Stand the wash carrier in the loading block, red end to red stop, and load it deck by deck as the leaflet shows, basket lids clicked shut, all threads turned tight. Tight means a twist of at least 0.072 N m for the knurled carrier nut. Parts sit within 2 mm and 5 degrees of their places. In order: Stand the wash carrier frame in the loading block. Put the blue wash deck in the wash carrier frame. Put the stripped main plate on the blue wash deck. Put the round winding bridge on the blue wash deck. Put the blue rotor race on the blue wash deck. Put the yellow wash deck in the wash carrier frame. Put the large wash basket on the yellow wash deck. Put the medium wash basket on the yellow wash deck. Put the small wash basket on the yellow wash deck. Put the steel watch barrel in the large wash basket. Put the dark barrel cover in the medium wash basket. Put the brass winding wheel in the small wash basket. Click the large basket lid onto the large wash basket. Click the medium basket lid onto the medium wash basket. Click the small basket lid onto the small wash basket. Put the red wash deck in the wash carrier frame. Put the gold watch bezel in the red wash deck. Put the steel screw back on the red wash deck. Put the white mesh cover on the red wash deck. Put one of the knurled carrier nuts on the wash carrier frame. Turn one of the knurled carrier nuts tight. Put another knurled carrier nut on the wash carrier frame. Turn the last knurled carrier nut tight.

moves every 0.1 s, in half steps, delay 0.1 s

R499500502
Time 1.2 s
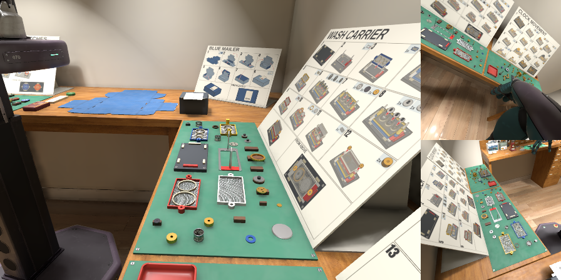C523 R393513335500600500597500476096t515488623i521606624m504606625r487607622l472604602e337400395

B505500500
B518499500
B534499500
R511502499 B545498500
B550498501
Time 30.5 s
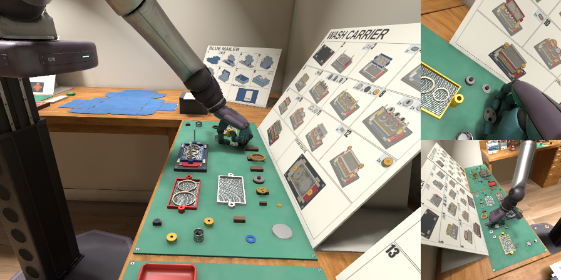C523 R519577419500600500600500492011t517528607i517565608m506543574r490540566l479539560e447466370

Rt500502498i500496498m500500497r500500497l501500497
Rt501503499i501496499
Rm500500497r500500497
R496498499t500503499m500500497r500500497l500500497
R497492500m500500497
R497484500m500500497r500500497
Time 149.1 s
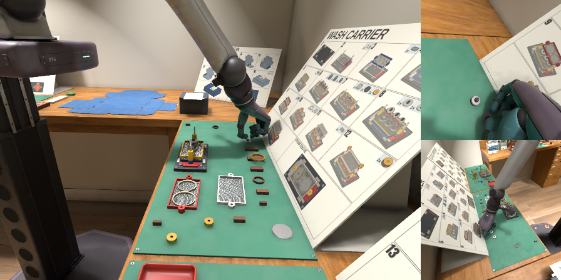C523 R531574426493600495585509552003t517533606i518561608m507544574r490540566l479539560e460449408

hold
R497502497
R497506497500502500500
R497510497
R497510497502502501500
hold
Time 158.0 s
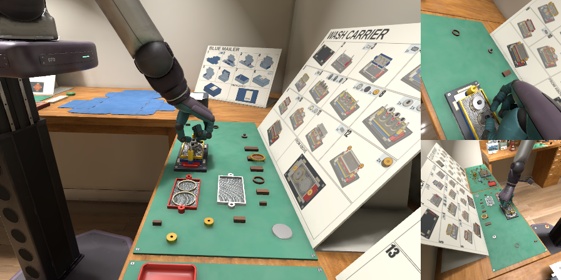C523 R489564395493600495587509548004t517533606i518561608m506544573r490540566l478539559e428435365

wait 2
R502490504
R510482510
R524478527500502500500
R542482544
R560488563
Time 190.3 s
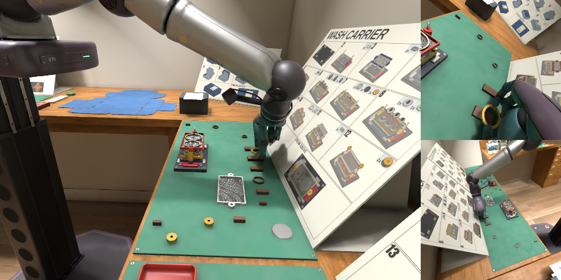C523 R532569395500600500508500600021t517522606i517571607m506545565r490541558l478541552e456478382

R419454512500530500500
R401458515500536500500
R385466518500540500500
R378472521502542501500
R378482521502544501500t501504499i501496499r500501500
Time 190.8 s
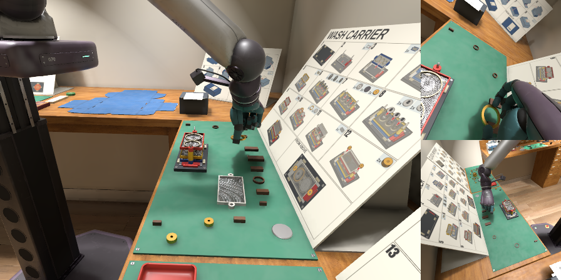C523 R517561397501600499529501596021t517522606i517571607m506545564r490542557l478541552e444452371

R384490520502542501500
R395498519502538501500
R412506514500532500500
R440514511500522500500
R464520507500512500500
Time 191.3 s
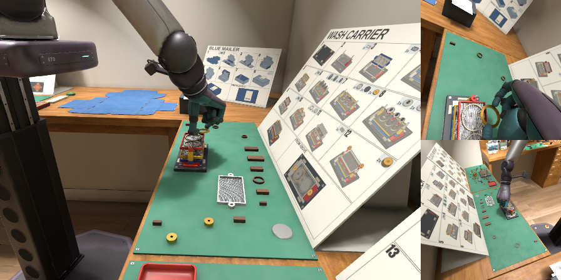C523 R494559401500600500556500583020t517522606i517571608m506545564r490542558l478541552e428438363

R483516505
R493510502
hold
hold
hold
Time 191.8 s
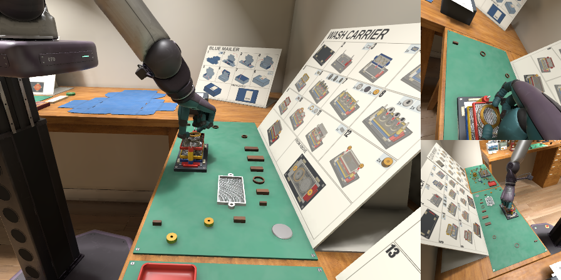C523 R489562402500600500560500580020t517522606i517571608m506545564r490542558l478541552e426440360

R496500502
hold
R496504502
R497506500
R497506500
Rt500502500
Rt500501500i500499500
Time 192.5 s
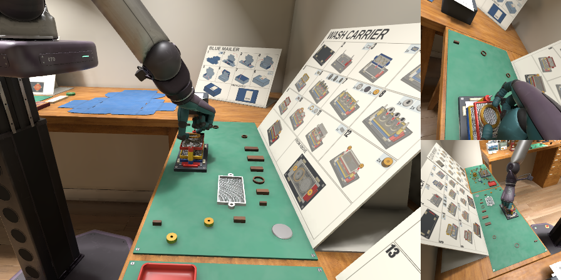C523 R489563402500600500560500580020t517522606i517571608m506545564r490542558l478541552e426440360

Rt500499500i500501500
Rt500497500i500503500
hold
hold
hold
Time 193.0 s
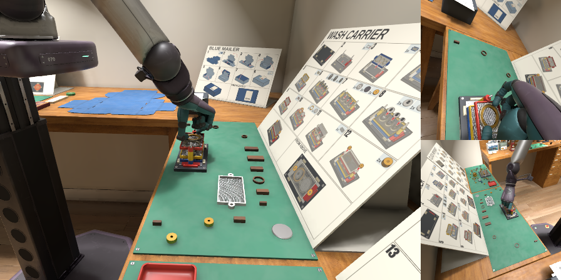C523 R489563402500600500560500580024t517520606i517573607m506545564r490542558l478541552e426441360

hold
R500488497500504500500
R505476491500508500500t499501500i499500500m500499510r500498509l500498507
R517468470500524500500t499502499i500497499m500499509r500498508
R530468447500540500500t499504499i500496499m500500504r500499503l500499503
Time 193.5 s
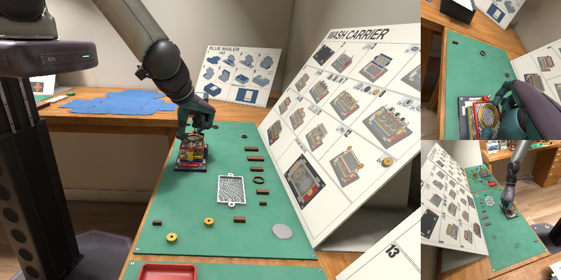C523 R489562401500600500562500579025t517519607i517574608m506544566r490542559l478540553e425439360

R544474423500556500500t500501500i500499500m500500503r500500502l501500502
R551482410500566500500t500501501
R555490403498572499500l500500502
R556496401498574499500l500500501
R556502401498574499500
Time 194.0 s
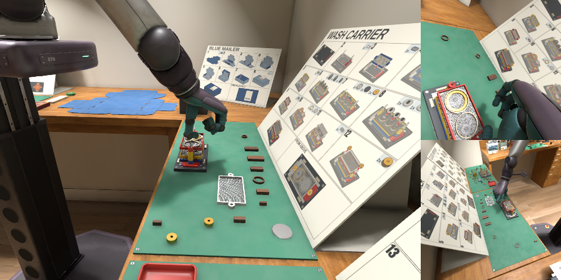C523 R498557386500600500587500549021t516522607i517572607m506543574r490540566l479539559e422436360

R558506403498574499500
R558510403498574499500
R558514403498574499500
R555518403498574499500
R553520404500574500500
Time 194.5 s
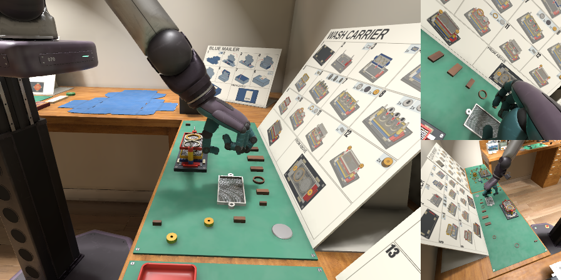C523 R511559365500600500600500496021t516522607i517572607m506543574r490540566l479539560e429437365

R550522412500568500500
R547522422498562499500
R543520427496556499500
R542522428497554500500e612588664
R546522429496554499500e603626662
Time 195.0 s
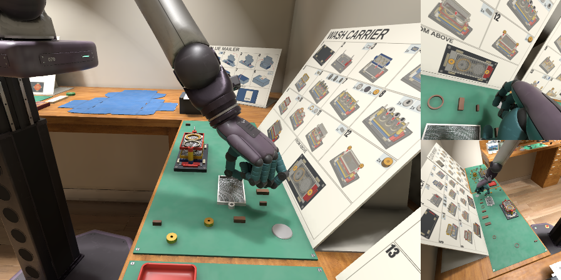C523 R521564346500600501586501449021t516522607i517572607m506543574r490540566l479539560e449443385

R547526432496552499500e579648632
R543534440496548499500e552658595
R531538455497536500500e529640557
R517540475497522500500
R506530489
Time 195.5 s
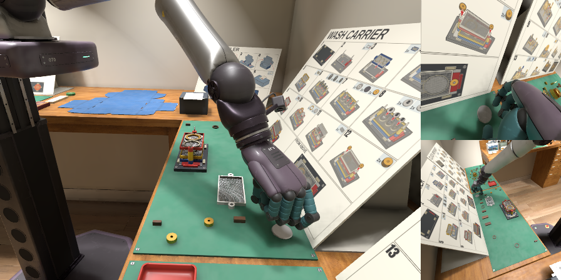C523 R530571331500600500562500422021t516522607i517572607m506543574r490540566l479539560e465470409

R500518497500504500500
hold
hold
hold
hold
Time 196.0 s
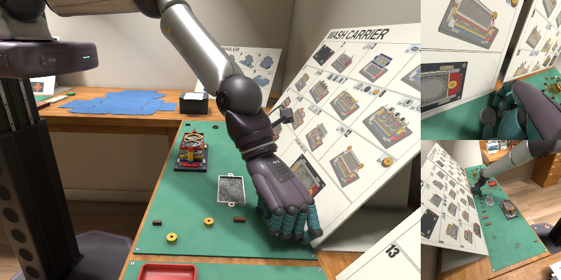C523 R531575330500600500559500419021t516522607i517572607m506543574r490540566l479539560e465478411

hold
R498502499
R498506499
R497508497
R496510499
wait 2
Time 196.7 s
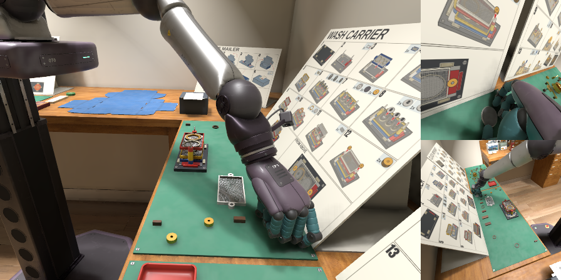C523 R531577330500600500559500419021t516522607i517572607m506543574r490540566l479539560e465479410

hold
Rt501505500i501496501
hold
Ri501496501
Rt500501500i499500500
Rt500500499i500498499m500500499l500500499
Rt500502499i500496499m500500497r500500497l500500497
Rt500502499l501500497
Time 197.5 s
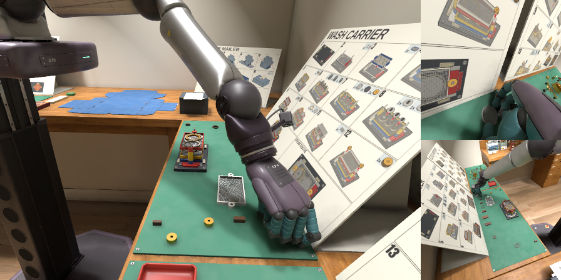C523 R531577330500600500559500419017t517525606i517570607m506543574r490540566l479539559e465479410

Rt500503499m500500497
R496498502m500500497r500500497l501501498
R496492502
R496484502t500504499i500495499m500500497r500500497l500500498
R497476500i501495499m500500497r500500497l500500498
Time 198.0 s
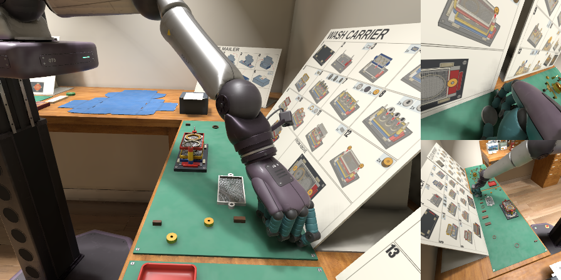C523 R531576330500600500559500419017t517524606i517569608m506543569r490540561l479540555e465479410

R497476500
Rm500500497r499501498l500501498
R498490499
hold
Rm500501499r500501499l500501499
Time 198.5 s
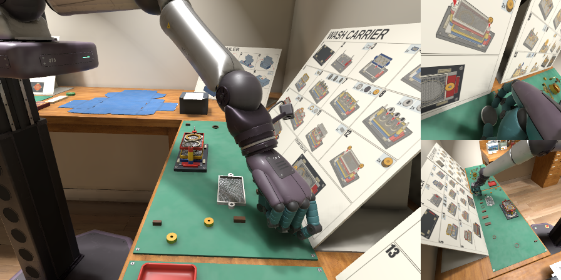C523 R531573330500600500559500419017t517524607i517569608m506543565r490541558l479541553e465476411

R497498500
R497496500
R495488503
R491476508500498500500
R480464525500494500500
R467454545500490500500
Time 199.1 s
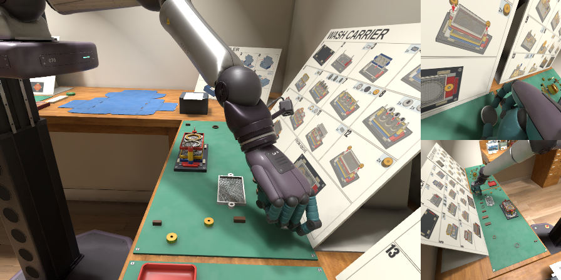C523 R530571331500600500559500419017t517524607i517569608m506544564r490542557l478542552e465474411

R449452567500488500500
R437454585500484500500
R427460598500482500500
R422466604502480501500
R419470607502480501500
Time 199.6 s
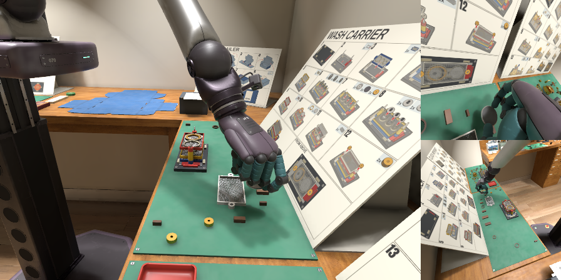C523 R519561346501600499567499426017t517524607i517569608m506544564r490542557l478542552e460449413

R419474607502478501500
R421478608500478500500
R424482608500478500500
R424486608500478500500
R425492604503478500500e461464472
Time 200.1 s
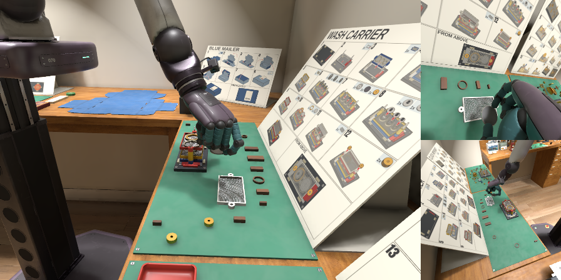C523 R502557369500600499578499437017t517524607i517569608m506544564r490542557l478542552e444427398

R428498596503480500500e472476477
R438504584503484500500e483488483
R452514564502488501500e496502489
R467522545500492500500
R480530525
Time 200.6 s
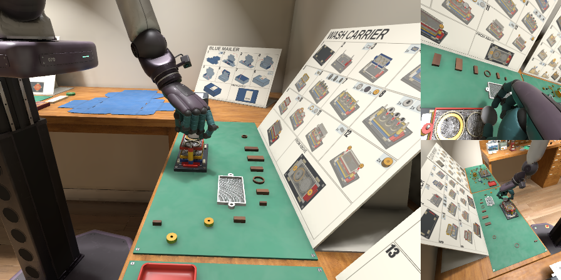C523 R489557388500600500585500447017t517524607i517569608m506544564r490542557l478542552e438422394

R488532511
R496522502
hold
hold
hold
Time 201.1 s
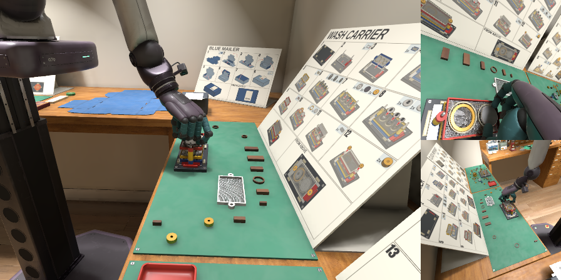C523 R488562390500600500585499448017t517524607i517569608m506544564r490542557l478542552e441426392

R498500499502498501500
R500500500
R500502500
R499502502
hold
Rt500503499i500496498r500501500
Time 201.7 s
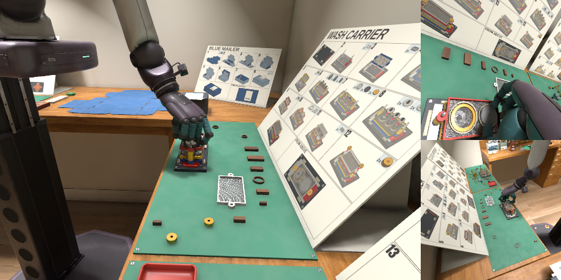C523 R488563390500600500586500449017t517524607i517569608m506544564r490542557l478542552e441426392

R497500500t500501500i500499500r500501500
Rt500499500i500501500r500499500
Rt500497500i500503500r500499500
hold
Rt500499500m500499503r500500502l500499502
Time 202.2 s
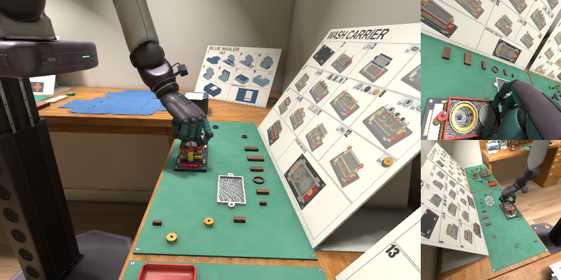C523 R488563390500600500586500449019t517523607i517570608m506544564r490541558l478542552e441426392

R498498499
R498488499
R498476499r500500501
R497468500m500500503r500500502l501499502
R497466500m500500505l501498503
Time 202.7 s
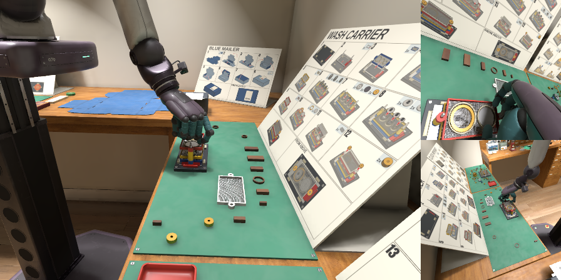C523 R488561390500600500586500449020t517522607i517572608m506543567r490541560l478541554e441425393

R497476500m500500505r500500502
Rm500500504r500500502l500499502
Rr500500502l500500502
Rr500500502
R498498499r500500502l500500502
Rm500500501r500500502
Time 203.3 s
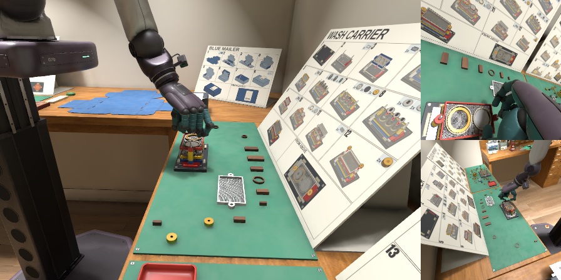C523 R488557390500600500586500449020t517522607i517572608m506543574r490541564l479539559e438421395

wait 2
Rt500498504i500504505m500500504
Rt501490513i501514515m499503521r500499501
Rt502477517i501526516m499524542
Rt498470512i504528510m500555545
Rt499476504i505516502m501554529
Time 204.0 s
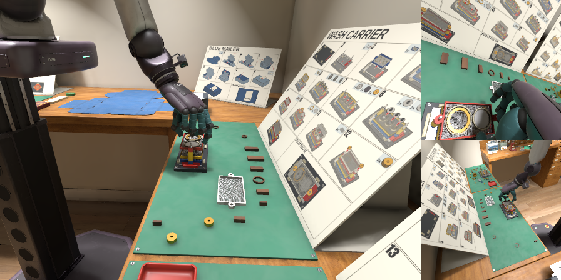C523 R488557390500600500586500449051t518507622i517593624m505553607r490540566l478539559e438421395

Rt498488499i505507499m501541509
Rt499495499i503502500m501518500
hold
hold
Rm500501500
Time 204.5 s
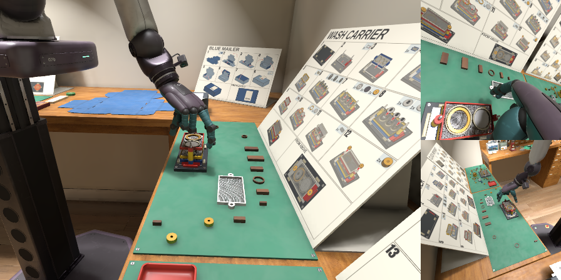C523 R488557390500600500586500449096t515488623i523605624m506606625r490540566l478539559e438421395

Rt500505501i501493501m500494500
R498490499t500516501i501484501m500488500
R500482497m500488500
R505472491500496500500t500513500i500488500m500488500
R512470482500492500500t500512500i500488500m500488500
R526472464500484500500t499507500i500494500m500488500
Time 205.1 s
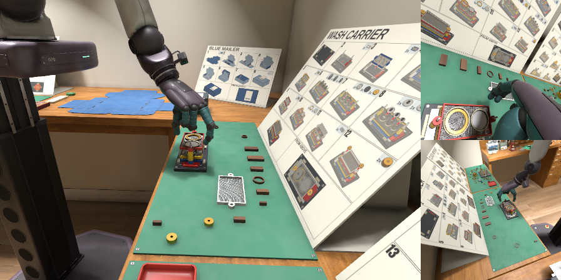C523 R489555390500600500586500449072t516504624i524589625m506593625r490540566l478539559e437419396

R536480449500478500500t500507500i500495500m500490500
R546494437500472500500t500504500i500497500m500495500
R552506429500470500500t500499500i500499500m500499500
R554518426501468498500t500504500i500497500m500498500r500500499l501501499
R554528426501468498500t500502500m500499500r499500500l500501500
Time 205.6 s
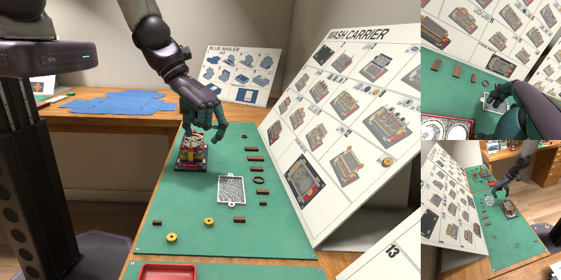C523 R497552379499600500593501464052t515513624i524580625m506580625r490540566l478539559e433420387

R550536428501470498500t500504500m500498500r500500499
R547540432498472499500t500501500m500499500r500500501l500500501
R541544443498474499500m501500500
R533544452500478497500t500499500m500501500
R526544464501484498500
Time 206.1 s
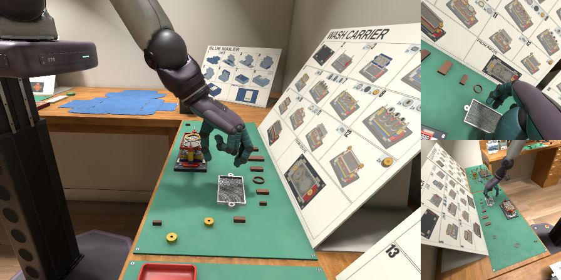C523 R508560365499600500599501485048t515515624i524578625m506578625r490540566l479539560e431434369

R517540475501490498500
R510532488
R502526494
hold
hold
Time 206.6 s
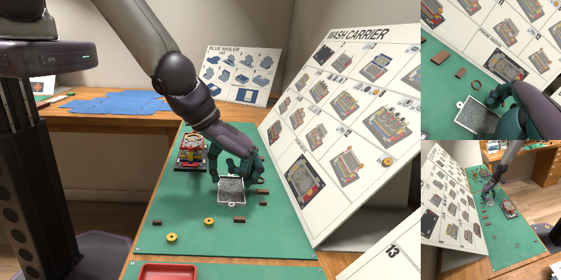C523 R512568359499600500600501493049t515515624i524578625m506579625r490540567l479539560e431446361

R499500502
hold
hold
R499504502
R500508503
R500512503498498499500
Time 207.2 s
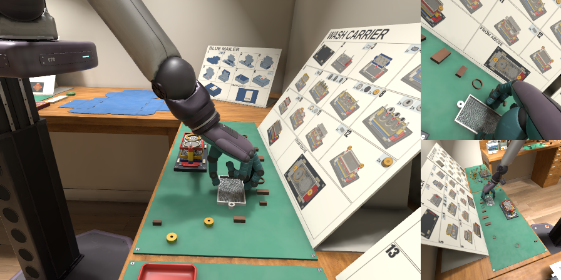C523 R512569359500600500600500493049t515515624i524578625m506579625r490540567l479539560e431447360

R499512504
R497510503
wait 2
Rm500495500
hold
Rt500501500m500499500
Rt500507499i499497499m500499499r500500499l500500499
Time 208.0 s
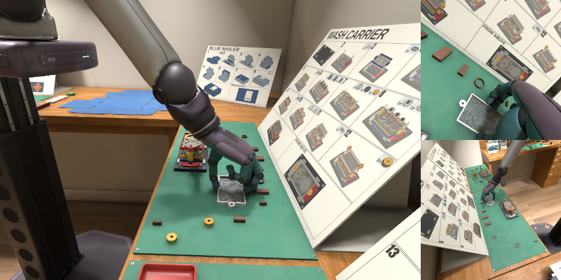C523 R512571359500600500600500494049t515514624i524579625m506577626r490540567l479539560e431449360

Rt500509499i499496499r500500497l500500498
Rm500497499l501500497
R497500500r500500497
R497496500i500497501m500497500r500500497l501501498
R497490500t501505500i500497501m500496500l500501498
R499480502t501506500i500496500r500501498
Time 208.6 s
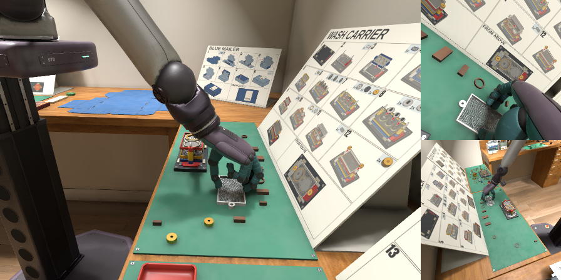C523 R512571359500600500600500494042t515519624i523576625m506577625r490540563l479539557e431448360

R499474502t501507499m500496499r500501498l500500498
R499478502t501508499i500497499m500495499r500501498l500501498
Rt501510498i500496499r500501498
Rt501511498m500494498r500501498l500501498
Rt501512498i500495499r499501498
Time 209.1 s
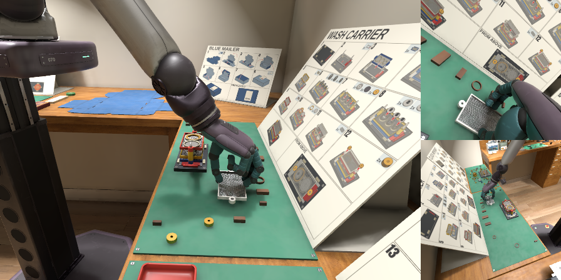C523 R512567360500600500600500494040t515520624i523574625m506576625r490541560l479541554e430445361

Rr499501498l500500498
Rr499501498
R496494502r500501498
R497486503
R492476509
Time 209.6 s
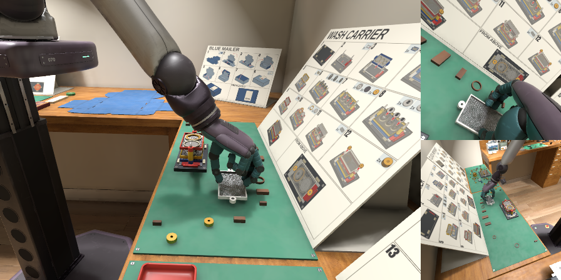C523 R512567360500600500600500494040t514520624i524574625m507576625r490543557l478541551e430445361

R488468518
R479462532
R472458544
R464454558
R454452571500498500500
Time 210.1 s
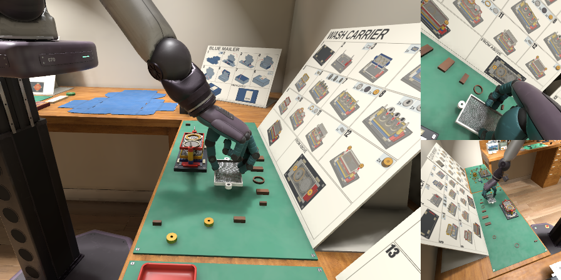C523 R509561364500600500600500494040t514520624i524574625m507576625r490543556l478541551e429438364

R445454584
R439456595
R438464599500498500500
R438470596e489452545
R444482586500498500500e494466536
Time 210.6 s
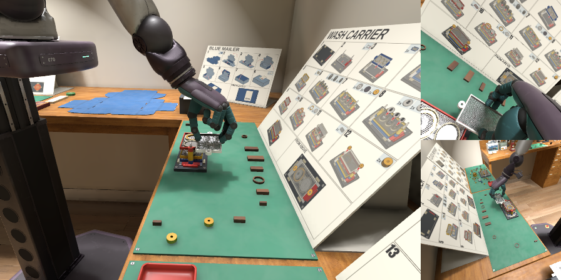C523 R499551382501600499600499495040t514520624i524574625m507576625r490543556l478541551e426424374

R452492572
R465504554
R477514532
R487518516
hold
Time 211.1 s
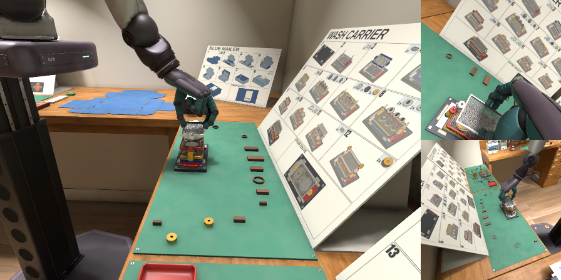C523 R490550396501600499600499496040t514520624i524574625m507576625r490543556l478541551e426420379

hold
R497500500
hold
hold
R498498499501500498500
R498500499501502498500
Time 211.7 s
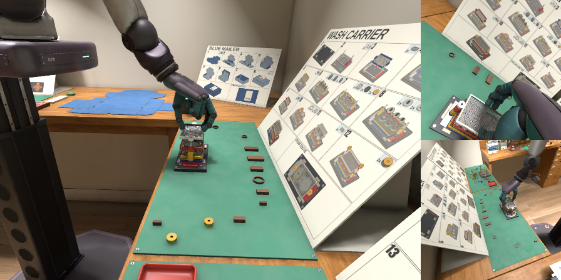C523 R489552397501600499600499496040t514520624i524574625m507576625r490543556l478541551e427421379

R498502499
R498506499
R497508500
R497508500
R497508500
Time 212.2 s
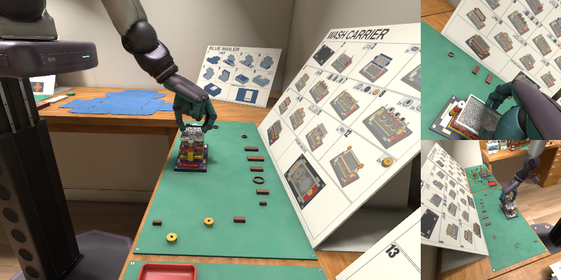C523 R489553397501600500600499495040t514520624i524574625m507576625r490543556l478541551e427422378

R498510499
R498512499
R498512499
R499508502
R499504502l500501500
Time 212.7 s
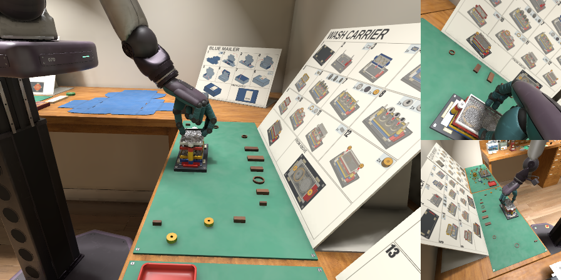C523 R489556397501600500600499495040t514520624i524574625m507576625r490543556l478541551e429424377

Rt501508499i499498500m499496499r500499502l500500501
Rt501500500i500502500m499500500r500498506l500499503
Rt501495500i500505500m500502500r500498505l500499505
Rt501494500i500506500m500503500r500499507l501499504
Ri500504500
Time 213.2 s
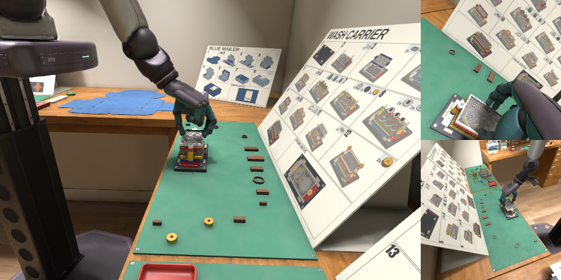C523 R489556397501600500600499495043t515518624i524576625m506577625r490541561l478540555e429425376

Rt500498500r500500504l500500502
Rl500500502
R497498500
R497490500
R497482500l500500501
R497482500
